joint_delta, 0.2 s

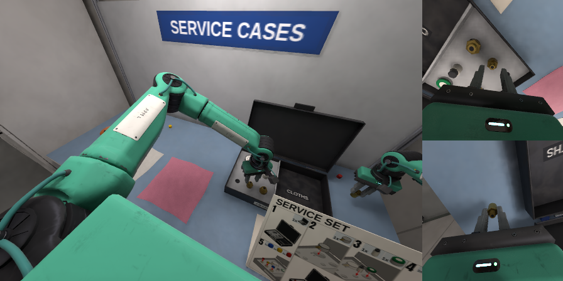R joints 95 49 -118 78 -82 67 -144, 665 -409 90, 0 -1 -100, 16 99 -1, 21. L joints 97 16 -118 102 -89 64 -62, 523 18 96, 1 1 -100, -57 82 0, 37. Torso joints 722. Base. Head 26 43. Camera 132 34 668, 66 32 -69, 43 -90 0

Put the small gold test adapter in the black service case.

R532501509537500532544495 L524522516520519516484500 B500500500 E500500
